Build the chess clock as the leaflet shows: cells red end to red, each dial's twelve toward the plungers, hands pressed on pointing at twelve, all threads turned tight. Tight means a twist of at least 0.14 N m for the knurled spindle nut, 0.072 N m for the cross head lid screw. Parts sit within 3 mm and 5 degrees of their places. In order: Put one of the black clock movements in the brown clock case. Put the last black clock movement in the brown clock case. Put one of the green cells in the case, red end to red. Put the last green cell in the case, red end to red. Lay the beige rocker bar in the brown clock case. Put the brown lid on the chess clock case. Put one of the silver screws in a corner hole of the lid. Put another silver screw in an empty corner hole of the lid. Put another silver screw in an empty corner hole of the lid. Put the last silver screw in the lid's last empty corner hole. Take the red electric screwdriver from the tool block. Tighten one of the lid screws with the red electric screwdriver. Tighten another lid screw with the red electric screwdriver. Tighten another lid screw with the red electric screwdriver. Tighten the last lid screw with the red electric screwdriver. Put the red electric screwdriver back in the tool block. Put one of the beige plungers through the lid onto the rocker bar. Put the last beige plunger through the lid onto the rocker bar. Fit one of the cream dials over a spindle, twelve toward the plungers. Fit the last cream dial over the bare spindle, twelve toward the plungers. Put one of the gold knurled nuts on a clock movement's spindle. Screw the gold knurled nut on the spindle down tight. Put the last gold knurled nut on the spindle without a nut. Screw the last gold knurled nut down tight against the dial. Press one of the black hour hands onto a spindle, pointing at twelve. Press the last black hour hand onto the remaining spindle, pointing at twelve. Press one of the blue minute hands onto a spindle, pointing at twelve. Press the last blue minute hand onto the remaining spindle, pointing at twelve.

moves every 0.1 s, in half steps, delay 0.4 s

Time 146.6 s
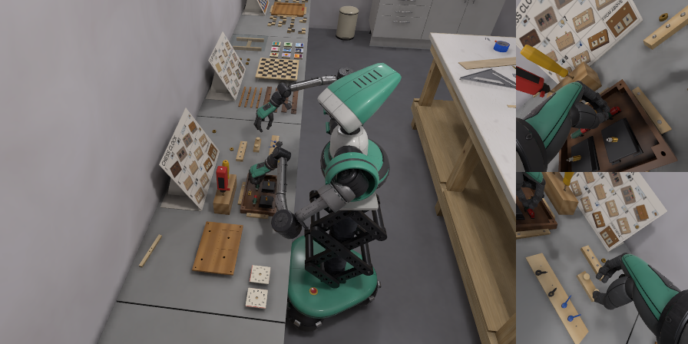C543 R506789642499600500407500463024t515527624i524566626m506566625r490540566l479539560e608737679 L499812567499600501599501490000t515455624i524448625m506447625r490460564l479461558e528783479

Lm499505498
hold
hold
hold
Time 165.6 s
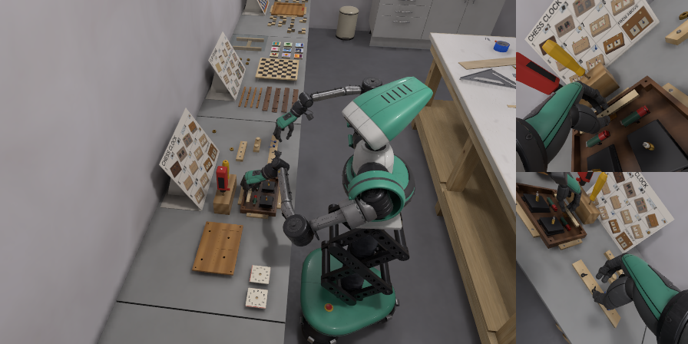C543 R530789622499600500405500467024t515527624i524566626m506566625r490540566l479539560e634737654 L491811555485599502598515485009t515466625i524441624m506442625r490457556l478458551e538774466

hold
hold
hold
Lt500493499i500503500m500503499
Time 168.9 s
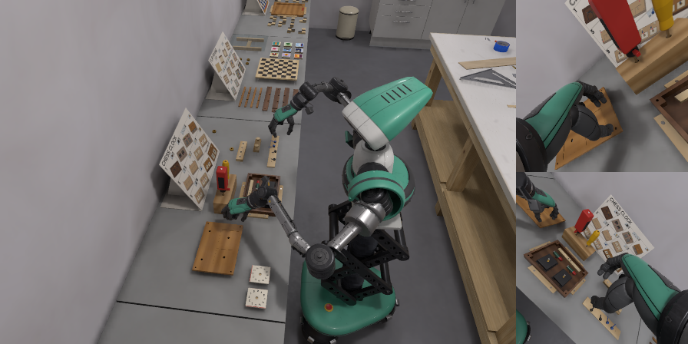C543 R523748575500600501401500486045t515517624i524577626m507577625r490540566l479539560e582734648 L475802496487599501598513486045t515483625i524423626m506423625r490460566l479461560e555762421

R430528386501516502500e426482395 L466500364501488490500
R427544392499516503500e440494398 L468502372499490491500
R425558401499516503500 L471506384500492493500
R425572412499516503500 L476506411500494496500
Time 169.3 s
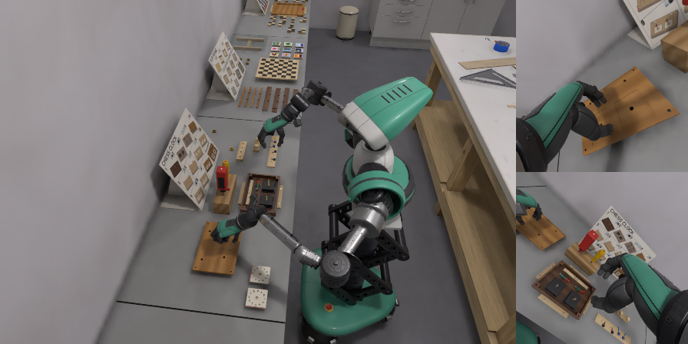C543 R510747549501600500400501498045t515517624i524577626m507577625r490540566l479539560e558728627 L468802468494600500600506494045t515483625i524423626m506423625r490460566l479461560e563756413

R425584419499514503500 L484506439499496498500
R425594431498512501500 L492504472
R427600439498512501500
R429608450499510503500e489542425 L500498500
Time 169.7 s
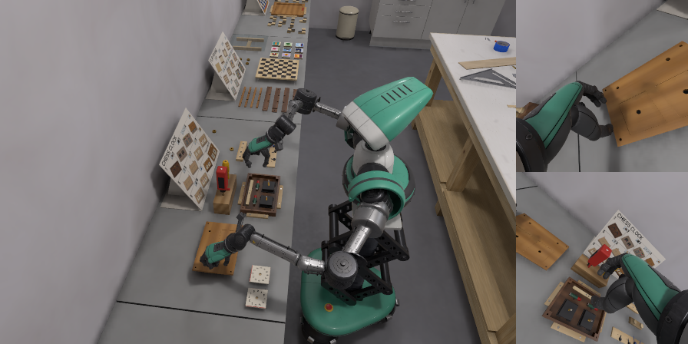C543 R495758528501600501401501510045t515517624i524577626m507577625r490540566l479539560e547729605 L462803443500600500600500500045t515483625i524423626m506423625r490460566l479461560e566754411

R433612456499508503500e496544428
R438610468e500548434
R448600476
R461580486
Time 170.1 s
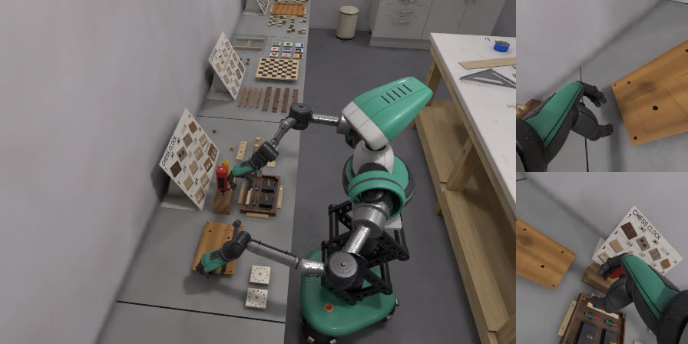C543 R480778515501600501402501519045t515517624i524577626m507577625r490540566l479539560e542737586 L461803440500600500600500500045t515483625i524423626m506423625r490460566l479461560e566754411

R472558493
R485532498499500503500
R494514501
hold
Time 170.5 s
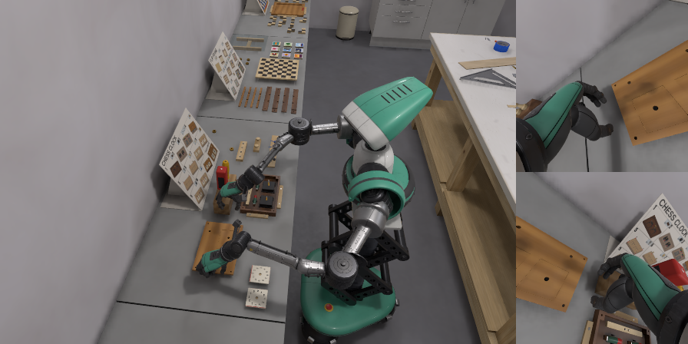C543 R469799508501600501402501521045t515517624i524577626m507577625r490540566l479539560e543746574 L460803440500600500600500501045t515483625i524423626m506423625r490460566l479461560e566754411

hold
hold
R503516501 L498516501
R503534501498500501500 L494532501
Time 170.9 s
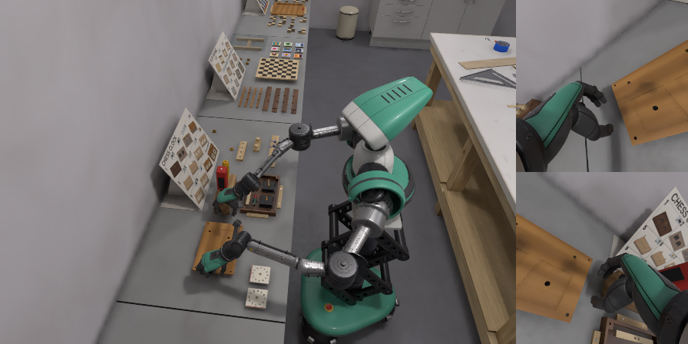C543 R467802508500600500402500522045t515517624i524577626m507577625r490540566l479539560e543748572 L461803440500600500600500501045t515483625i524423626m506423625r490460566l479461560e566754411

R503542501 L495542503
R502540499500502500500 L495540503
R502536496 L498536504
R501530494 L499528503500500500500
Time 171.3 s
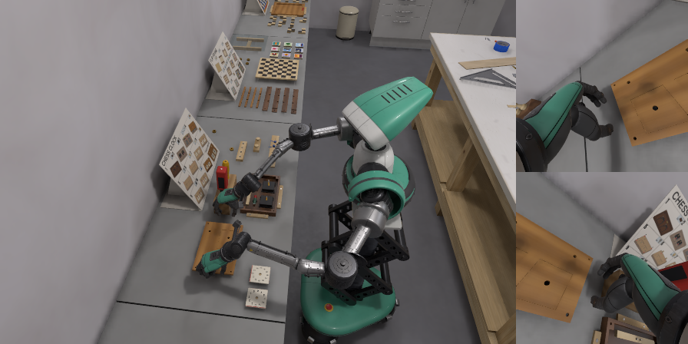C543 R468805508500600500402500522045t515517624i524577626m507577625r490540566l479539560e543750572 L460807440500600500600500501045t515483625i524423626m506423625r490460566l479461560e565755412

R500518493 L501516506
R500506488 L503506512
R499498487 L502500515
R499498487 L502500515
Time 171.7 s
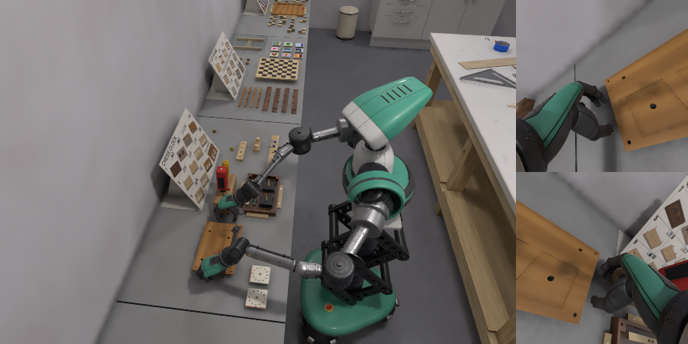C543 R468813508500600500403500523045t515517624i524577626m507577625r490540566l479539560e544753570 L459815441500600500600500500045t515483625i524423626m506423625r490460566l479461560e564757413

R499498487 L502498515
R500498484 L502498518
R500498481t502499500 L501500521i501500499
R502498480 L501500521t503500499
